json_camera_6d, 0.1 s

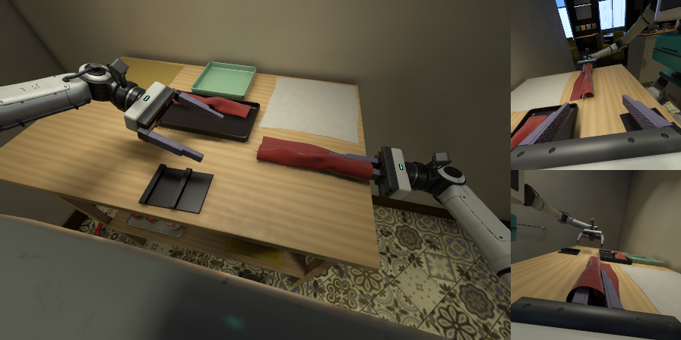R 201 -22 510, -97 -19 14, 24 -79 57, 20. L -115 -85 483, 89 41 20, -24 79 -56, 126. Base. Head 14 54. Camera 423, 0 -58 -81
{"right": {"position": [0.201, -0.022, 0.510], "rotation": [-0.004, -0.585, -0.811, 0.242, -0.787, 0.567], "gripper": 0.020}, "left": {"position": [-0.115, -0.085, 0.483], "rotation": [0.393, -0.451, -0.802, -0.239, 0.792, -0.562], "gripper": 0.126}, "base": [0.000, 0.000, 0.000], "head": [0.251, 0.948]}

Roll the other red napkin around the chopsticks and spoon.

{"right": {"position": [0.201, -0.023, 0.511], "rotation": [-0.005, -0.583, -0.813, 0.242, -0.789, 0.565], "gripper": 0.025}, "left": {"position": [-0.115, -0.085, 0.483], "rotation": [0.393, -0.450, -0.802, -0.239, 0.792, -0.562], "gripper": 0.126}, "base": [0.000, 0.000, 0.000], "head": [0.251, 0.948]}
